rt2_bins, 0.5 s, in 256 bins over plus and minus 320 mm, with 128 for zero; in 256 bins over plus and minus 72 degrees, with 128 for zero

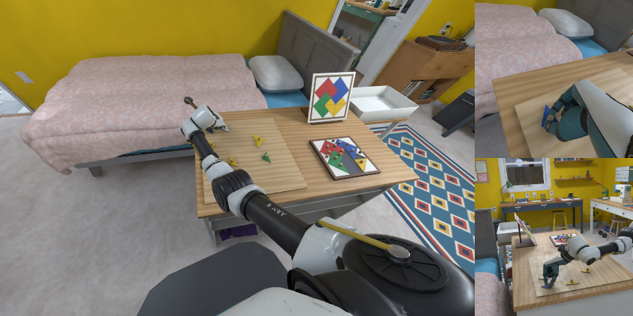R 746 -167 31, 35 20 -91, 50 -87 0, 2, tips 15 33 125, 16 57 126, 7 44 73, -10 41 66, -21 39 59. Base. Camera 125 -33 579, 55 -27 -79, -39 -92 5

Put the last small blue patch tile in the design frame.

0 124 119 141 128 129 129 255 128 128 128 128 128 128 128 128 128 128 128 128 128 128 128 128 128 128
